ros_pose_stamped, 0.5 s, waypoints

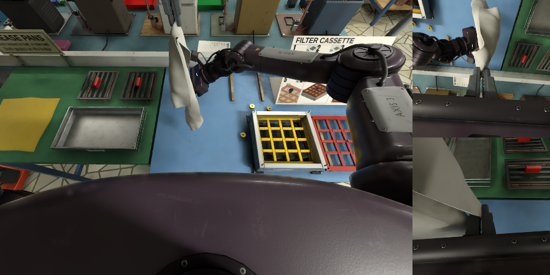R 554 110 172, -9 82 -57, 99 11 0, 2. L 495 70 472, 26 0 -97, 0 100 0, 4. Base. Camera 118 0 668, 42 0 -91, 1 -100 0
right_pose: {position: {x: 0.5545, y: 0.1099, z: 0.1716}, orientation: {x: -0.593, y: -0.659, z: -0.309, w: 0.344}}
right_gripper: {position: 0.0019}
left_pose: {position: {x: 0.4946, y: 0.0704, z: 0.4718}, orientation: {x: -0.001, y: 0.991, z: -0.002, w: 0.131}}
left_gripper: {position: 0.0037}
base: {forward: 0.0000, left: 0.0000, turn_left: 0.000}

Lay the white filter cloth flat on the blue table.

right_pose: {position: {x: 0.5539, y: 0.1081, z: 0.1707}, orientation: {x: -0.593, y: -0.659, z: -0.309, w: 0.343}}
right_gripper: {position: 0.0000}
left_pose: {position: {x: 0.4947, y: 0.0705, z: 0.4718}, orientation: {x: -0.001, y: 0.991, z: -0.002, w: 0.131}}
left_gripper: {position: 0.0050}
